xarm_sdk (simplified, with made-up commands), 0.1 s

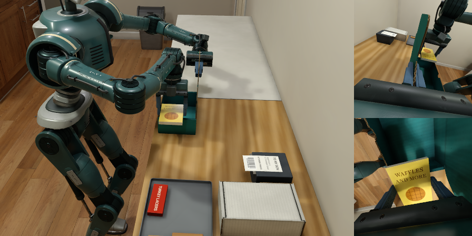R 407 -90 967, 1 -14 -99, 100 9 0, 85. L 480 119 1030, 8 -96 -26, -100 -9 2, 3. Base. Camera 607 -1213 1673, -13 83 -54, 99 16 0
right.set_servo_cartesian([406.8, -90.2, 967.3, -180.0, 8.2, 95.4])
right.set_gripper_position(654)
left.set_servo_cartesian([480.5, 118.7, 1029.5, 176.0, -74.7, -81.2])
left.set_gripper_position(23)
base.move(0.0, 0.0, 0.0)

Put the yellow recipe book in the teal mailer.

right.set_servo_cartesian([407.9, -29.7, 963.3, -180.1, 7.7, 94.8])
right.set_gripper_position(632)
left.set_servo_cartesian([480.4, 118.9, 1029.5, 176.0, -74.7, -81.2])
left.set_gripper_position(45)
base.move(-0.1, 0.0, 0.0)
